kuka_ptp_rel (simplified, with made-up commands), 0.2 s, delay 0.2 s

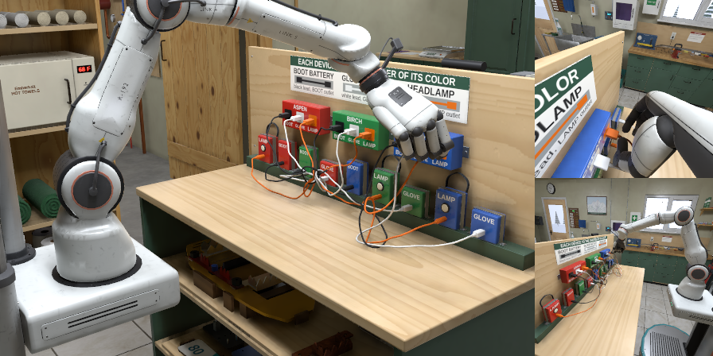R joints 13 20 91 -54 54 97, 730 -242 203, 44 6 -89, -4 -100 -9, 3, tips 25 49 155, 25 84 157, 9 62 105, -14 57 94, -30 56 85. Torso joints 517. Base. Camera -312 -1111 570, 55 78 -30, 81 -58 -2

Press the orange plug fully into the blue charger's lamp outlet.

PTP_REL {A1 -0.03, A2 0.01, A3 0.11, A4 -0.06, A5 -0.09, A6 0.17}
GRIP(2.4)
